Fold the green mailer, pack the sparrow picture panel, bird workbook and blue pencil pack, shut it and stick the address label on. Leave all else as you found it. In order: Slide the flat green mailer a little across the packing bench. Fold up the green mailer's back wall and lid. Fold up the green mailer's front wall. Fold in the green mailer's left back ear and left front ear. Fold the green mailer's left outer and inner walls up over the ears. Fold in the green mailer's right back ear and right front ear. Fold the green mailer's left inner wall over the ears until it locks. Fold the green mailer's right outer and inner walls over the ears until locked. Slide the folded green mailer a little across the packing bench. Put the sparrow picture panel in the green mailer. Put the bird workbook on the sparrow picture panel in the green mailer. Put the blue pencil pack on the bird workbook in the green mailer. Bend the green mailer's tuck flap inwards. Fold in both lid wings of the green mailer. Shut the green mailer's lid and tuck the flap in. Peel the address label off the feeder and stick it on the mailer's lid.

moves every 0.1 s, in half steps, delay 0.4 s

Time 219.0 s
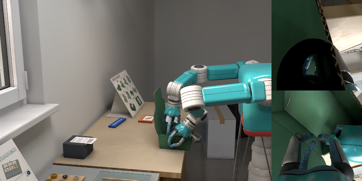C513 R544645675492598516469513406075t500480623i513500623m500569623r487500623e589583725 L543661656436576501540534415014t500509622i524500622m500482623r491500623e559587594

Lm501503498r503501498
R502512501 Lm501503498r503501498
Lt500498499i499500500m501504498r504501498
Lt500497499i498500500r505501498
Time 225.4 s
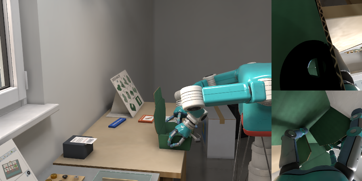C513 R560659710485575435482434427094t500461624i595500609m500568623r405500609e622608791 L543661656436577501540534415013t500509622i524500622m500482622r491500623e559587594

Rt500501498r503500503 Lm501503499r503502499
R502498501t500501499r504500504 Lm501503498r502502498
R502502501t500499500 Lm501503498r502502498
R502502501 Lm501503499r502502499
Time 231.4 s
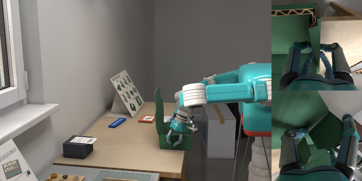C513 R560660711485575436482434427092t500463622i581500618m500568623r407500612e622608791 L545659656470595506550521416014t500515621i519500619m500488619r484500620e559582585

Lr501503500
Lt500498500i501500500m500501500r503503500
Lt500497499i497500499m500504499r505503498
Rt500496500i497500502r503500502 Lt500496499i496500499m500505498r506503498
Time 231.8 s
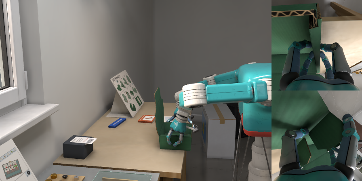C513 R560660711485575436482434427091t500463623i582500618m500568623r408500612e622608791 L546659656470595507550521416018t500516621i524500621m500485621r483500621e559582585

Ri490500505r512500508 Lt500498499i497500499m500504498r505503498
Rt500495499 Li501500500m500501499r503503499
Rt500494499 Lt500500499i503500501m500499501r502503500
Rt500494499 Lr501503500
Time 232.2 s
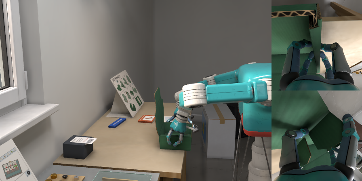C513 R560660711485575436482434427091t500463623i582500618m500568623r408500612e622608791 L546659656470595507550521416018t500516621i524500621m500485621r483500622e559582585

Rt500495500r509501505 Lt500498499i501500500m500501499r503503499
R500500496t500497502r508501505 Lt500496499i497500499m500505498r505503498
Lt500495498i494500498m500508496r508503497
Lt500495498i494500498r508503497
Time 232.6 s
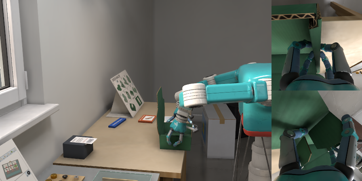C513 R560660711485575436482434427094t500461622i580500619m500568623r410500614e622608791 L545659656470595507550521416018t500516621i524500621m500485621r483500622e559582585

Rt500501501 Li497500499m501505497r507503497
Rt500502501 Lt500497499i501500500m501502499r505504498
Rt500504501 Lt500498500i503500501m501500500r504504499
Rt500503500 Lt500499500m501499501r503504500
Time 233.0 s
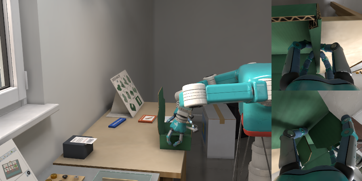C513 R560660711485575436482434427094t500461622i580500620m500568623r411500614e622608791 L545659656470595506550521416016t500516621i522500620m500486621r483500621e559582585

Rt500501500 Li503500502m501499501r502504500
Rt500497500 Lt500500499i503500501m501499500r502503499
Lt500501500i504500501m501499500r501503500
Lt500514500i500500502m500492499r491500499
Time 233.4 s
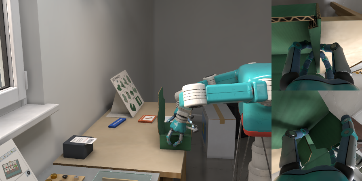C513 R560660711485575436482434427091t500464623i580500620m500568623r411500614e622608791 L545659656470595506550521416016t500516621i521500620m500486620r483500621e559582585

Lt500516499m500490500r492500498
Rt500497500 Lt500514497m500482505r492500498
Rt500496500i494500503 Lt500506500m500482505r492500498
Rt500495499 Lt500498501i498500500m500481503r490500499
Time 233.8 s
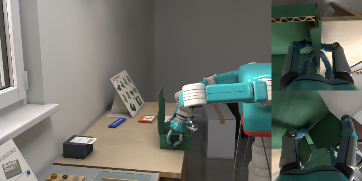C513 R560660711485575436482434427092t500463623i580500620m500568623r411500614e622608791 L546659657470595507550521416019t500517621i525500621m500485621r482500622e559582585

Rt500495499 Lt500496502i497500500m500481501r487500500
Ri495500502 Lt500496501m500480500r495500502
Lt500497500m500480498r502500502
Lm500480497r506500502
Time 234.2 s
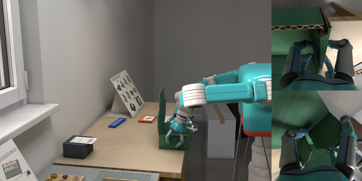C513 R560660710485575435482434427092t500462623i578500621m500568623r411500614e622608791 L546659657470595507550522416053t500533620i524500623m500467625r472500620e559582586

Lt500499500m500481495
Li499500499m500481494r503500500
Lm500481493
Li500500498m500483492
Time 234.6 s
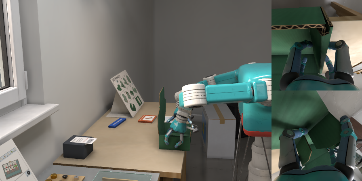C513 R560660710485575435482434427094t500461621i577500621m500568623r411500614e622608791 L546659657470595507550522416070t500528621i523500624m500444625r466500621e559582586

L501498498500500504500m500487493
L504496498505496516500i500500499m500491495
L507496495510492527500m500495497
L507496492515486529500i499500501
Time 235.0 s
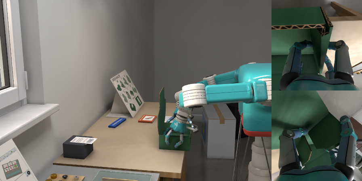C513 R560660710485575435482434427094t500461621i577500621m500568623r411500614e622608791 L546659657470595507550522416092t500527621i523500623m500421619r469500622e559582586

L508496491522480526500i498500502e504520484
L509496489527474522500i496500502
L509500489531470515500i495500501
L506502490532470504500i494500500
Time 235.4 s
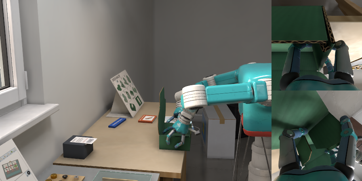C513 R560660710485575435482434427094t500461621i577500621m500568623r412500614e622608791 L546659656457590510549533420103t500527621i524500622m500411613r470500622e559583585

L504502489531470499500i494500498
L503500490528474495500i496500497
L504500493525478493500i501500497
L504500493518484496500i505500498
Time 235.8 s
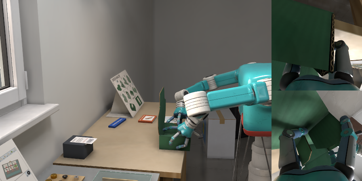C513 R560660710485575435482434427094t500461621i577500621m500568623r412500614e622608791 L547659655443580518558555440103t500527621i523500625m500410612r470500622e561589580

Rt500500502 L504498498511492497500i505500498
Rt500502503i494500503 L503498499505496498500i502500498
Rt500504503i493500503 Li497500498
Rt500504502i492500503r505500503 Li492500499
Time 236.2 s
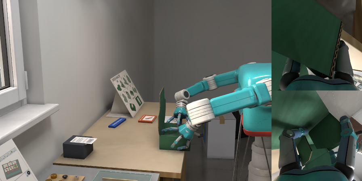C513 R560660710485575435482434427094t500461621i577500621m500568623r413500615e622608791 L547659653442578523570562465103t500527621i523500623m500410612r470500622e563596573

Rt500502500i493500503r506501503 Lt500500501i491500501
Rt500498499r506501503
hold
hold
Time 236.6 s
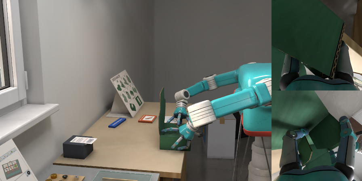C513 R560660710485575436482434427090t500464624i575500622m500568623r415500617e622608791 L548659652442578524571563469103t500527621i528500622m500410612r470500622e564597571

hold
L500498500500500500500
hold
R501500498
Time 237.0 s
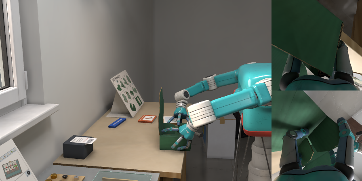C513 R560661710485575435482434427090t500464623i572500623m500568623r419500619e622608791 L548659653442578524571563469103t500527622i523500624m500410612r470500622e564597571

R501502498
R501504498t500499499r503500501 L501498498
Rr505500503 L500498496500498500500
Ri498500501r506500503 L499498493502496501500
L500496491502496501500t500500499i501500499
Rt500497500 L499496493t500501498i502500498
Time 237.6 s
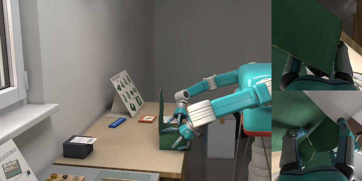C513 R560661710485575435483434427090t500464623i571500624m500568623r419500619e622609791 L548659652442578524571563468103t500527622i522500624m500410612r470500622e564597571

Rt500497500r506500502 L499496497500498500500t500501499i503500498
Li500500497
Li497500497
L501498498t500499501i493500498
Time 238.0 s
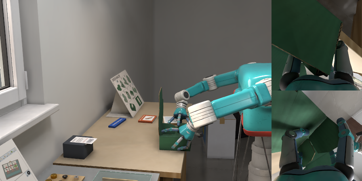C513 R560661710485575435482434427089t500466621i571500624m500568623r424500621e622609791 L548659651441578524572563470103t500527622i524500624m500410612r470500622e565597570

Li489500499
Li492500501
Li494500502r507500502
Li500500501r508500502
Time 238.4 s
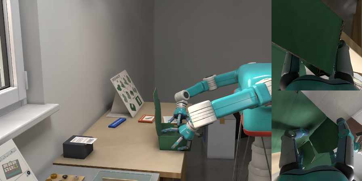C513 R560661710485575435482434427089t500466621i571500624m500568623r428500622e622609791 L547659651441578523572563471104t500528621i527500622m500410612r470500622e565597570

Li494500500r508500502
Li492500498r508500501
Li489500497r508500501
Li489500495r510500500
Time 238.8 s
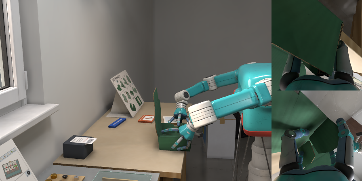C513 R560661710485575435482434427089t500466621i570500624m500568623r429500623e622609791 L547659651441578523572563471103t500527622i522500624m500410612r472500623e565597570

Lt500501499i491500495r511500498
Li494500496r513500496
Lt500502499i497500497r512500496
Lt500502500i500500498
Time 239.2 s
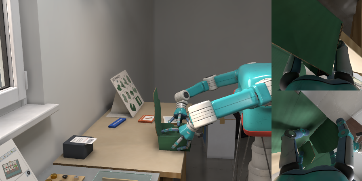C513 R560661710485575435482434427089t500466621i570500624m500568623r429500623e622609791 L547659651441578523572563471103t500527622i519500624m500410612r481500625e565597570

Lt500502501i503500499
Li504500501r505500498
hold
hold
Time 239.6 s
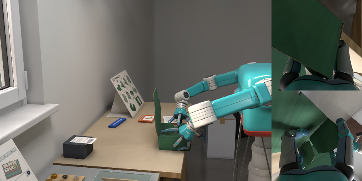C513 R560661710485575435482434427089t500466621i570500624m500568623r429500623e622609791 L547659651441578523572563471104t500527621i517500622m500410612r494500621e565597570

hold
hold
L503496502
hold
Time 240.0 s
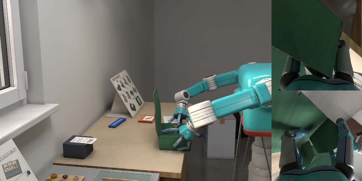C513 R560661710485575435482434427089t500466621i570500624m500568623r429500623e622609791 L547659651441578523572563471105t500529622i523500623m500410612r496500621e565597570

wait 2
Rt500501502i512500495r489500496
Rt500504502i518500490r482500490
Rt500507501i518500490r482500490
Rt500507499i516500489r484500489
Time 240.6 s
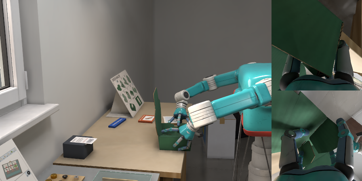C513 R560661710485575435482434427089t500465621i570500624m500568623r429500623e622609791 L548659651441578523572563471105t500529622i523500623m500410612r495500622e565597570

Rt500500499i511500492r489500492
Rt500495501i507500494
Rt500493501
Rt500494501i502500498
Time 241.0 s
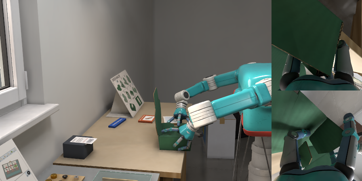C513 R560662710485575435482434427084t500470622i586500616m500568623r413500615e622609791 L548659651441578523572563471105t500529622i524500623m500410612r496500621e565597570

Rt500494501
Rt500492501
R502498501t500489501
Rt500487501
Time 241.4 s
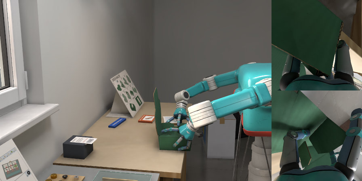C513 R560661710485575435482434427087t500468622i595500609m500568623r404500608e622609791 L548659651441578523572563471105t500529622i524500623m500410612r496500621e565597570

R501498503t500487502
R494490510500496500500t500488502
R485484514500490500500t500490502
R481486510500488500500t500495501
R481490501500488500500t500504500
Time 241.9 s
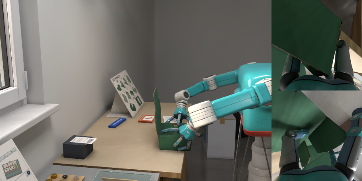C513 R560661710485575435483433427090t500464622i596500609m500568623r404500608e622609791 L548659651441578523572563471105t500529622i524500623m500410612r496500621e565597570

R486494488500492500500t500510499
R493496480t500507499
R498496483
R499496490
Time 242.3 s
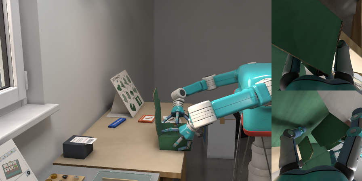C513 R557659712490575434487433426099t500456624i596500609m500568623r404500608e620608790 L548659651441578523572563471105t500529622i524500623m500410612r496500621e565597570

R501498494
hold
hold
hold
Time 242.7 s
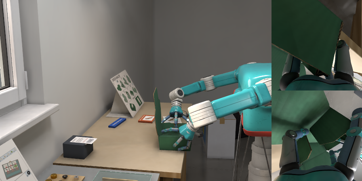C513 R555658709492575434489433426091t500464623i596500609m500568623r404500608e617609787 L548659651441578523572563471105t500529622i524500623m500410612r496500621e565597570

Ri489500508r511500508
Ri487500509r513500510
Ri489500508r513500509
R501496498i486500509r515500509
Ri487500508r518500510
Ri485500508r517500509 Lt500498500i495500500r503500498
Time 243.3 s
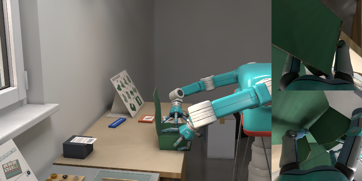C513 R555658708492575434489433426091t500464623i594500610m500568623r405500609e617609786 L548659651441578523572563471105t500529622i524500623m500410612r496500621e565597570

Ri485500508r516500508 Li491500500r505500496
Ri485500508r516500507 Li490500500r507500494
Rt500501500 Lt500497499i489500498r509500493
Lt500497499i489500497r511500492
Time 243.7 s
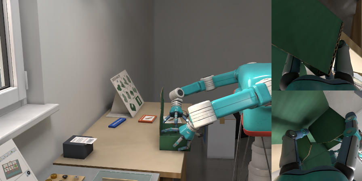C513 R555658708491575434489433426091t500464623i586500616m500568623r416500617e617608786 L548659651441578523572563471105t500529622i524500623m500410612r495500622e565597570

Lt500496499i492500496r514500491
hold
hold
Lt500502500i506500500r502500500
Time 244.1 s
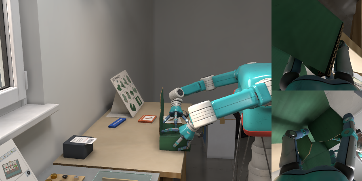C513 R555658708491575434489433426091t500464623i584500618m500568623r418500618e617608786 L548659651441578523572563471104t500528622i518500624m500410612r495500621e565597570

L502496501504498500500t500505501i510500500r502500500
L502496501510496499500t500507501r504500499e504502489
L501496498510496499500t500506501i508500499r506500498
Li502500499r508500496
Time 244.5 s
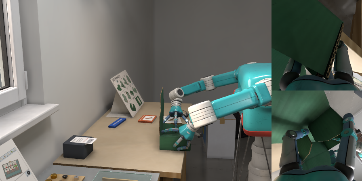C513 R555658708491575434489433426091t500464623i584500618m500568623r418500618e617608786 L547659651441578523572563471101t500525621i515500623m500410612r497500620e565597570

L502498501503500499500t500500501i495500499r509500494
hold
hold
L502496501t500495498m500505504r501500498
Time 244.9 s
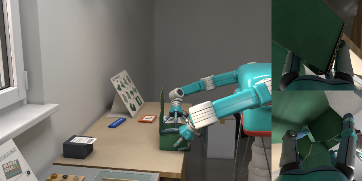C513 R555658708492575434489433426091t500464623i584500618m500568623r418500618e617608786 L547659651441577525573564475107t500530622i526500623m500410612r496500621e566597568

Lt500492497m500510507
Lt500490496m500518509r503500497
Lt500490496m500517508r505500496
Lt500493498m500513505r507500496
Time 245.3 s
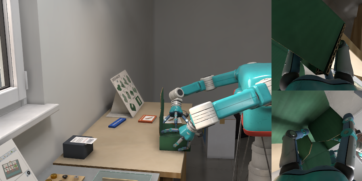C513 R555658708491575434489433426091t500464623i584500618m500568623r418500618e617608786 L547659650442577526573564476107t500531623i525500623m500410612r497500621e566598568

Lt500497500m500517505r508500495
Lt500503502m500519506r509500496
L502498501500500500500t500507503r510500495
hold
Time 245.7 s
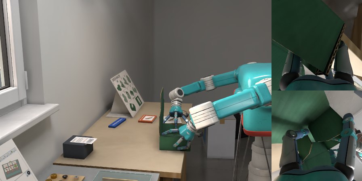C513 R555658708491575434489433426091t500464623i584500618m500568623r418500618e617608786 L547659651442577526573564476087t500524620i524500623m500423620r496500620e566598568

Lt500503500r501500499
Lt500502499r502500498
hold
Lt500501499i497500499m500514504r505500496
Li493500500m500514504r509500493
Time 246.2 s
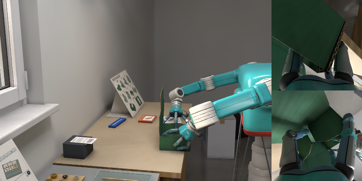C513 R555658708491575434489433426091t500464623i584500618m500568623r418500618e617608786 L547659650441576526572564475087t500527622i524500623m500427621r497500621e566597568

Lt500499500i492500501r512500491
Lt500498501r511500492
Lt500497502i495500500m500515504
Lt500497502i497500500r510500493
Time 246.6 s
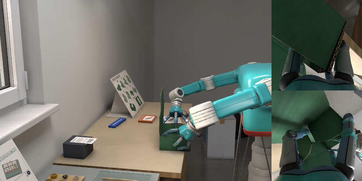C513 R555658708491575434489433426091t500464623i584500618m500568623r418500618e617608786 L547659651441576527572565476087t500528621i524500623m500428622r496500620e566597568

hold
Lt500498500m499514504
hold
hold
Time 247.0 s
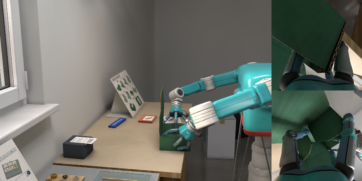C513 R555658708491575434489433426091t500464623i584500618m500568623r418500618e617608786 L547659651441576527572565475086t500527622i520500625m500428622r497500620e566597568

hold
Lt500501497m500493496
Lt500502495m500488494
Lt500503495m500485492
Lm500490495r509500494
Lt500501501i497500499m500501501
Lt500499503m500507504
hold
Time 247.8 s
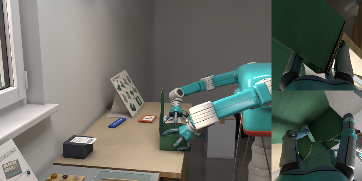C513 R555658708492575434489433426091t500464623i584500618m500568623r418500618e617608786 L547659650441576526573564476093t500527619i520500625m500421618r497500619e566597568

hold
hold
L503498502
hold
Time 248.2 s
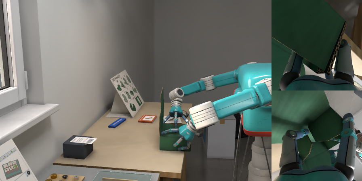C513 R555658708492575434489433426091t500464623i584500618m500568623r418500618e617608786 L547659650441577526573564476096t500529620i520500625m500419618r497500619e566597568

hold
L503496502
L503494502
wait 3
Lt500498501i488500497m500501500r511500491
